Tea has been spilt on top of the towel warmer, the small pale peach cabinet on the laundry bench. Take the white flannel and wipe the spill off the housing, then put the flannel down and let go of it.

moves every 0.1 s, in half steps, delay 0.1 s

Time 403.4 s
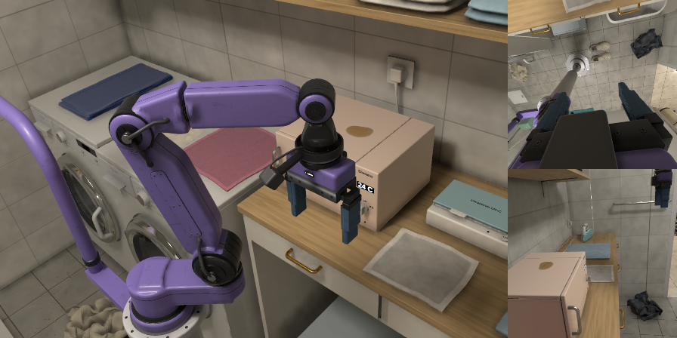C536 R510639400500600500571500430094e444589409

hold
R510510508
R527526524
R543542537
R557554547
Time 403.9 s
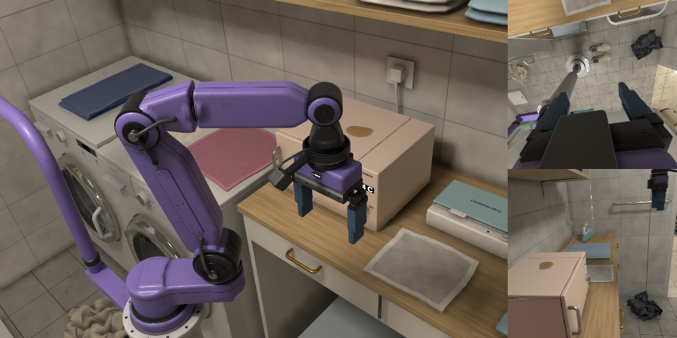C536 R514643403500600500571500430094e446589410

R564562551500498500500
R566562553
R567562555
R567562555
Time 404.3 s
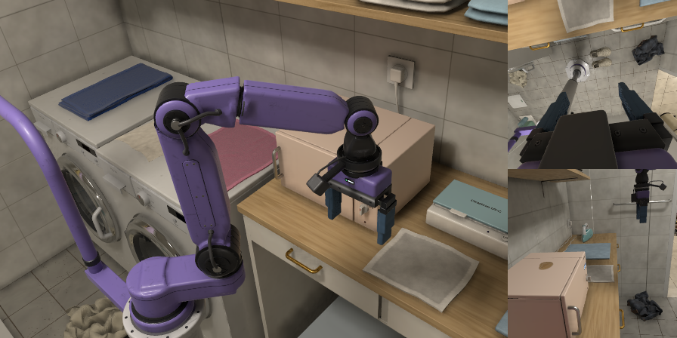C536 R528657414499600499572500430094e460587411

R565564553
R565564553502498498500
R565566553
R562570552
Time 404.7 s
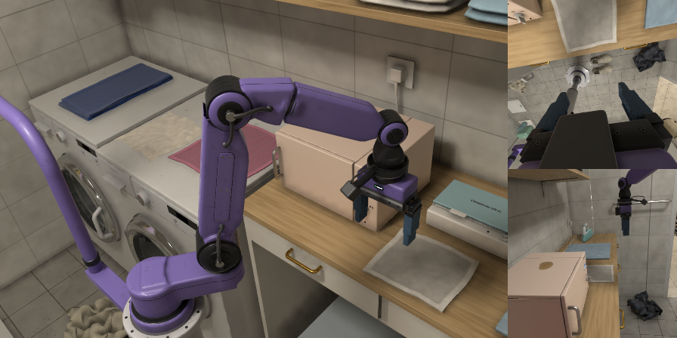C536 R542671426500600500572500431094e478588416

R560574550
R556576549
R553578545
R551582544500498500500
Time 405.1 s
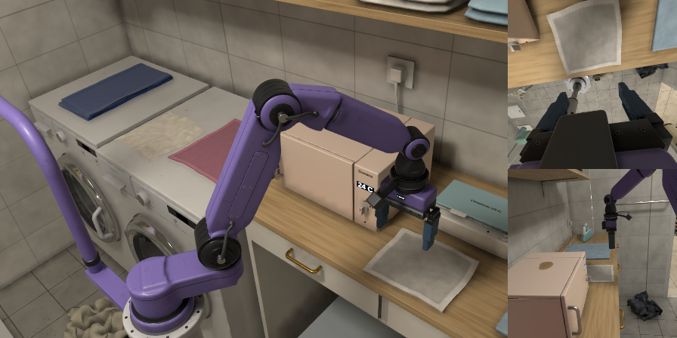C536 R554688437500600500572500431094e496595423

R546584542
R542584541
R535574534
R527558526
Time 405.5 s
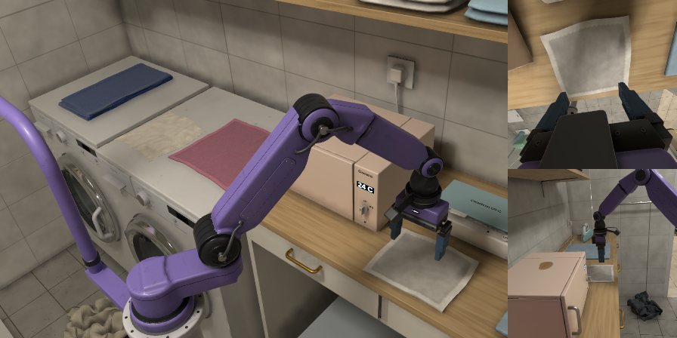C536 R564706446499600500573501432094e511608431

R517536515
hold
hold
hold
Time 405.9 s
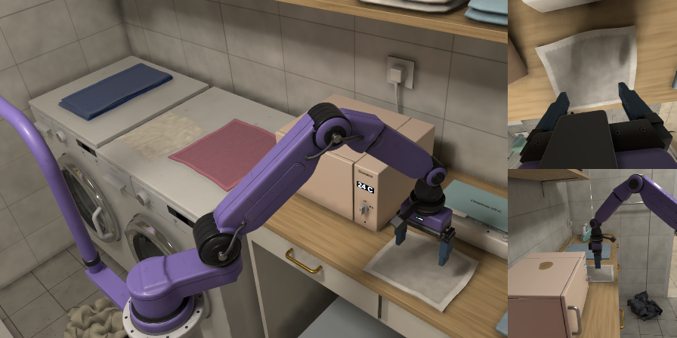C536 R567712449499600500573500432094e516614434

R500504502
R505520507
R510536510500502500500
R510542510500504500500
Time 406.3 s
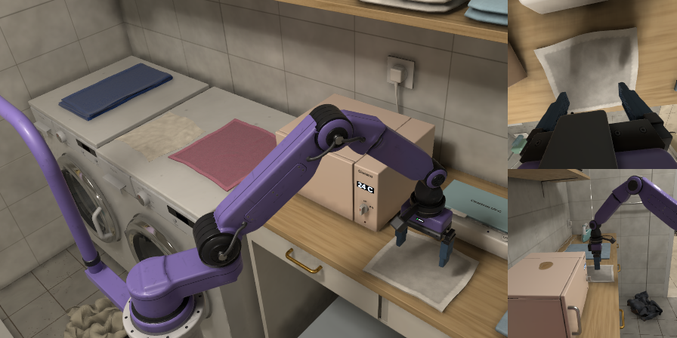C536 R568715450499600500573500432094e517615435

R510540508
R507534505
R505530503
R502526502
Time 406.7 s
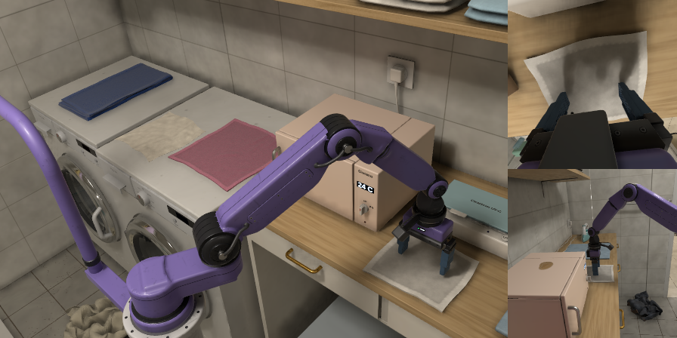C536 R570724452499600500572500430094e521622437

R500524500
R500514500
hold
hold
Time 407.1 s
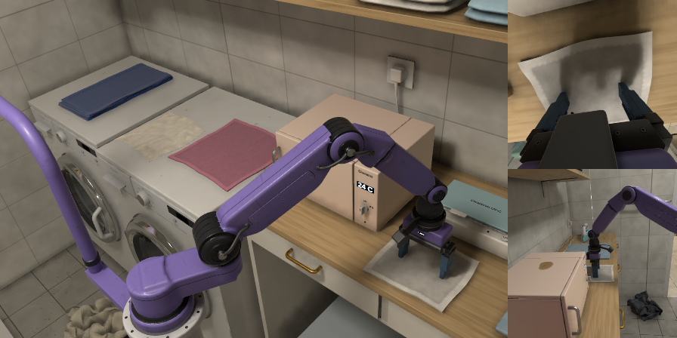C536 R570726452500600500572500430094e522624437

R500508500500502500490
R500506500500502500490
R500504500500502500490
R498506500500500500490
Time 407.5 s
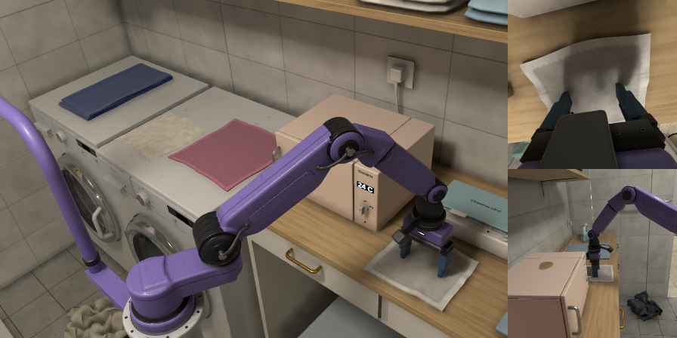C536 R570726452500600500571500430084e522624437

R498506500500500500490
R498504500500500500490
R500506498500500500490
R500506498500500500490
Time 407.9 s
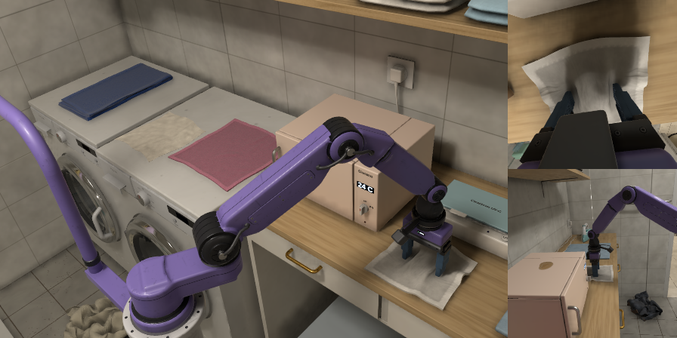C536 R570726452500600500571500430074e522624437

R500504498500500500490
hold
R498506498500498500490
R498506498500498500490
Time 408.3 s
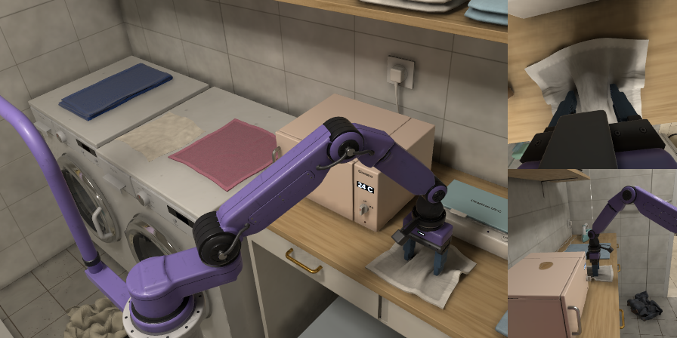C536 R570726452500600500571500430064e522624437

R498506498500500502490
hold
R500506500500500500490
R500506500500500500490
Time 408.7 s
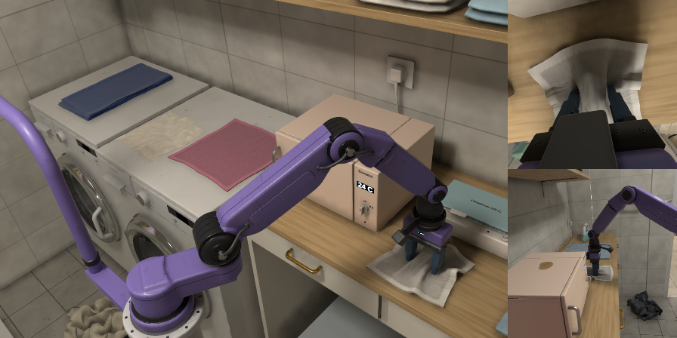C536 R570726452500600500572500430054e522624437

R498504500500500500490
R498506500500500500490
R498506500500500500490
hold
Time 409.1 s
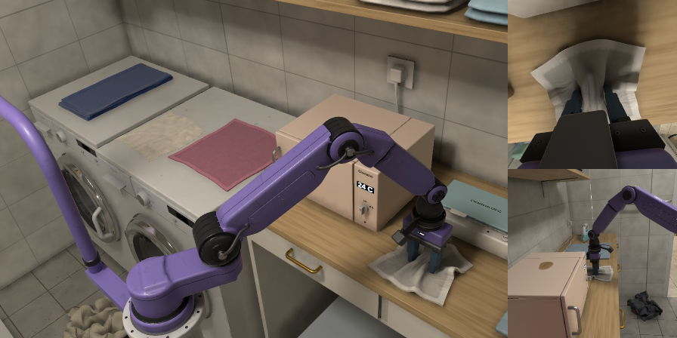C536 R570726452500600500571500430035e522624437

R498506498500500502490
R498506498500500502490
R500506498500500500490
R498506498500500500490
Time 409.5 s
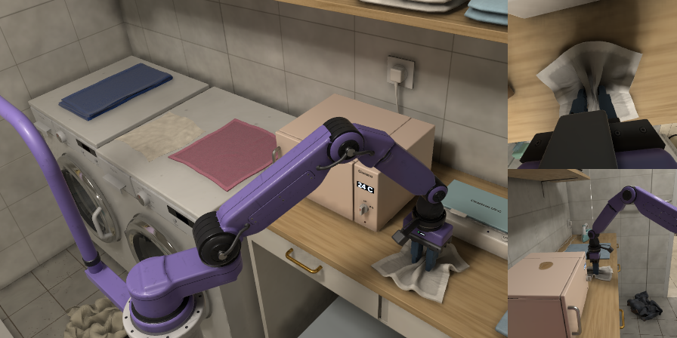C536 R570726452500600500571500430016e522624437

R498506498498500500492
R498506498498500500492
R498506498500500502494
R498500498500500502494
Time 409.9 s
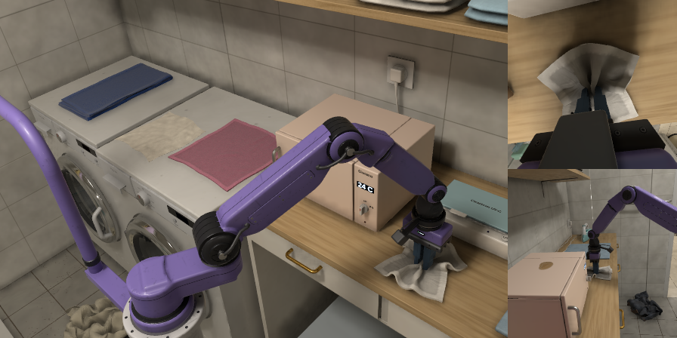C536 R570726452500600500571500430012e522624437

R498480498500500500494
R500452500
R500424500
R500406500
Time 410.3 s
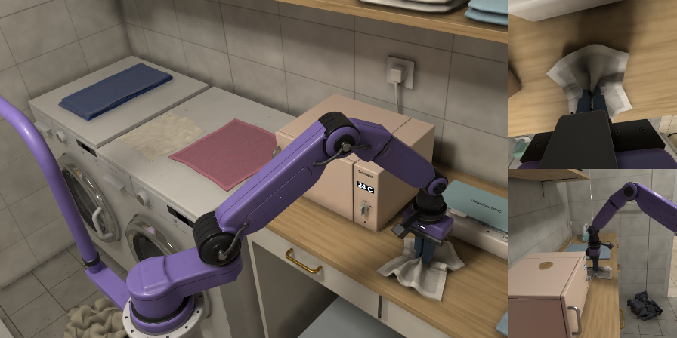C536 R570719452500600500571500430009e520621437

R496398503
R493398507
R490398512502498500500
R489400518504498497500
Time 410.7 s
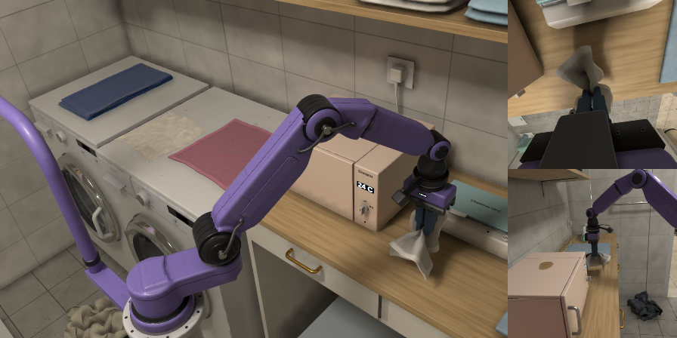C536 R569697453501600500571500430009e512610435

R484402525505498495500
R479404528507498495500
R477408531507500495500
R477414533507500495500
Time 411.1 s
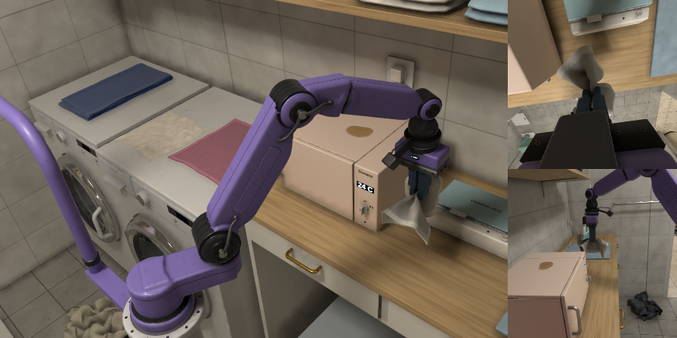C536 R565675458505600505572500431009e502601434

R481430528505498495500
R485450519503498495500
R492474510
R499492504502500500500
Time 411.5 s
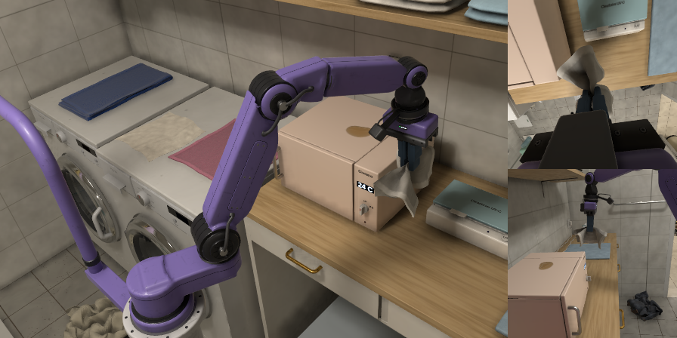C536 R561661464508599508573499431009e494596434

hold
hold
hold
hold
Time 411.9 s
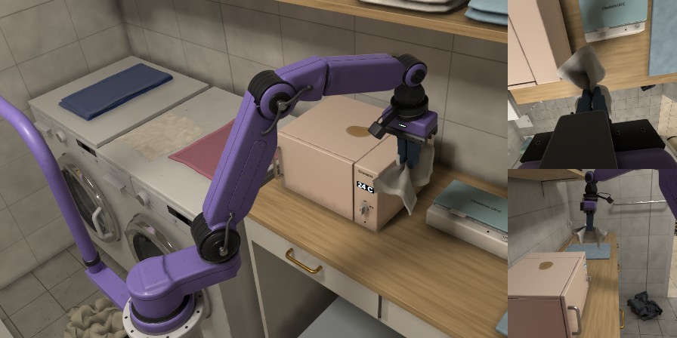C536 R561661464508599509572500431009e494596434

hold
hold
hold
hold
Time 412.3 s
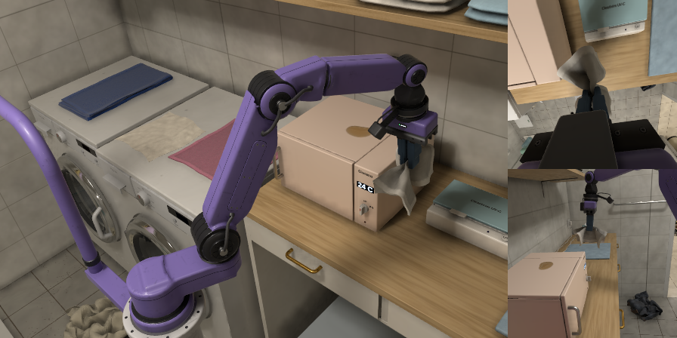C536 R561661464508599509572500431009e494596434

hold
hold
hold
hold
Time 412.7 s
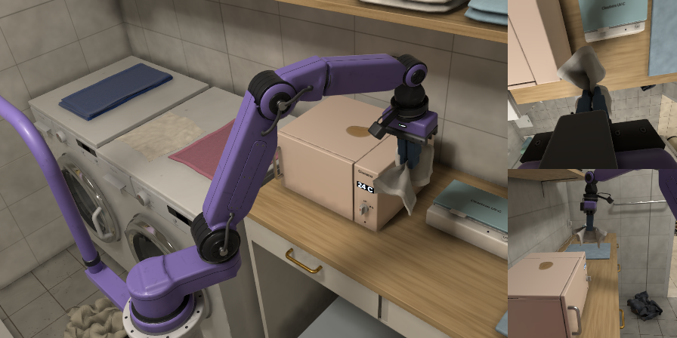C536 R561661464508599509572500431009e494596434

hold
hold
hold
hold
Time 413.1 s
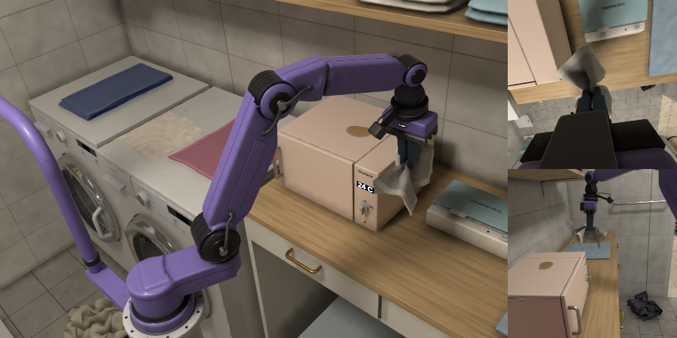C536 R561661464508599509572500431009e494596434

hold
hold
hold
R495504529505500495500
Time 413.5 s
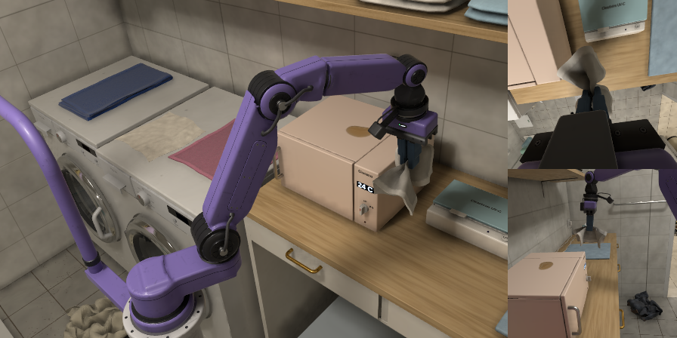C536 R561661464508599509572500431009e494596434

R491508561512500490500
R485510588518500485500
R486512602519502480500
R484512604521500480500
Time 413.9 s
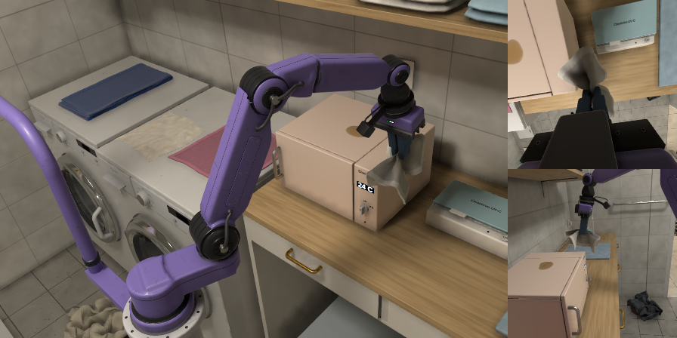C536 R559663478517597518572500431009e491595437

R486516594521500480500
R489528573514500487500
R488538557
R490548545
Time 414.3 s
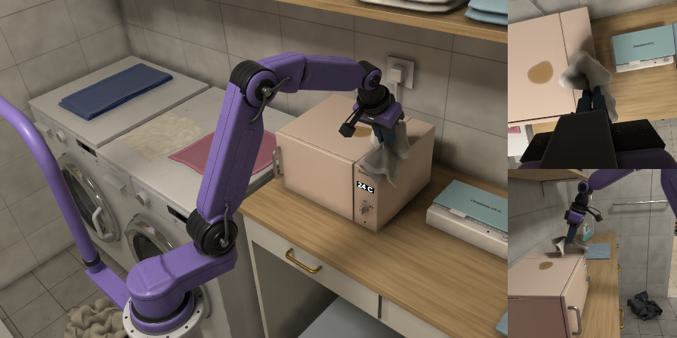C536 R556668497528591529572500430009e487595443

R491550538
R489536541
R488518545
R487508549500500500500
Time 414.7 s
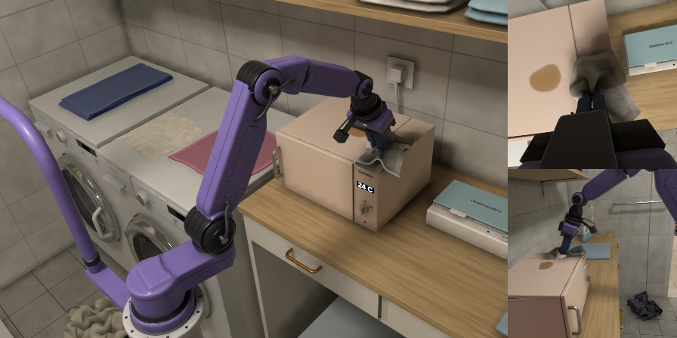C536 R554676506528591529572500430009e489598450

R487506551
R487506551
R487504551
R487504551
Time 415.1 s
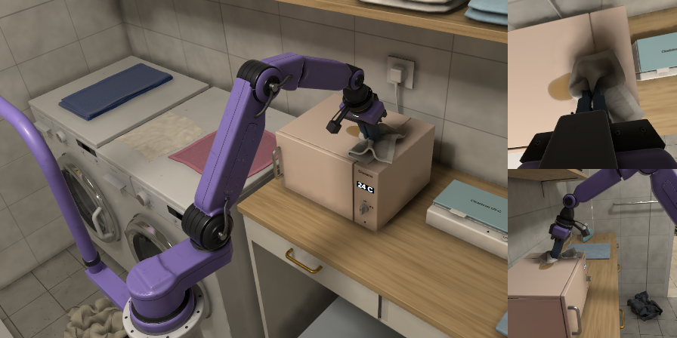C536 R551676517529591529572500430009e488601457

R487504551
R487506549
R487504551
R487504551
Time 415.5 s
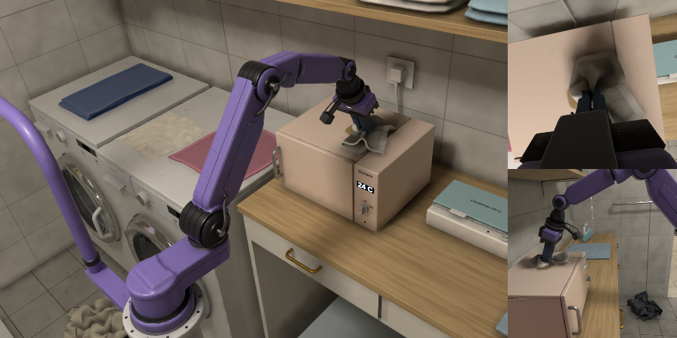C536 R549677528529591529572500430009e488604464

R485506552
R485506552
R483504552
R473504540
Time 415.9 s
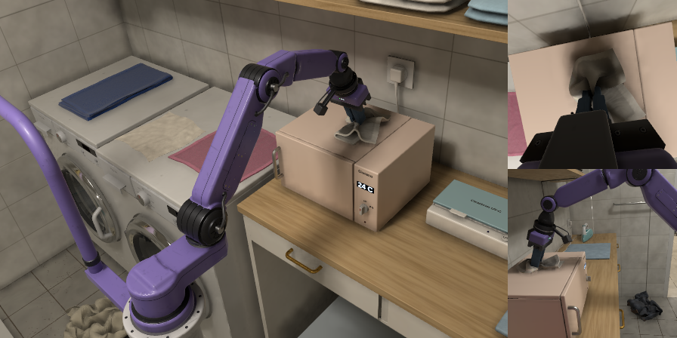C536 R546677539529591529572500430009e487609472

R463506523
R472506489
R486504458
R503504438
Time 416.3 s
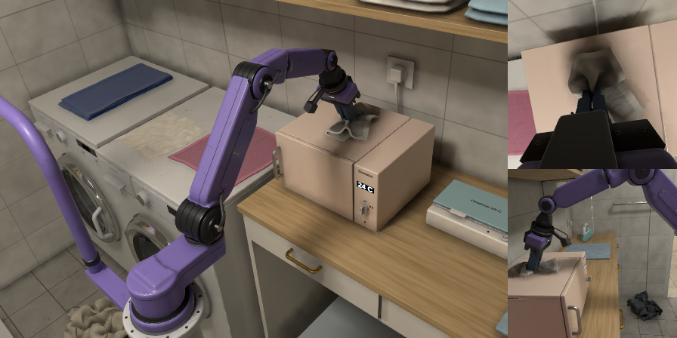C536 R540677541529591530572500430009e484608474

R512506433
R516506432
R518504432
R518504432
